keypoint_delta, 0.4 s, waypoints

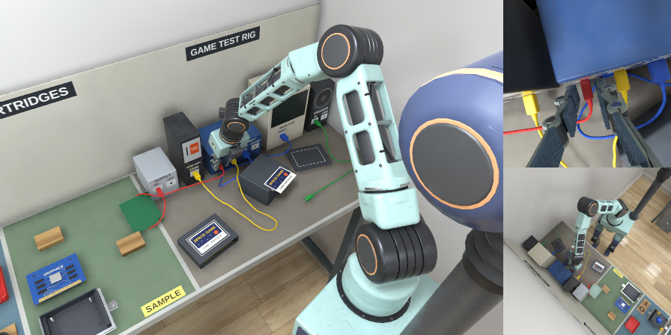R -72 894 847, -19 93 30, 84 0 54, 25. Base. Camera 965, 2 73 68, 100 -3 0

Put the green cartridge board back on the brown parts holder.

R497439463483503468508502508
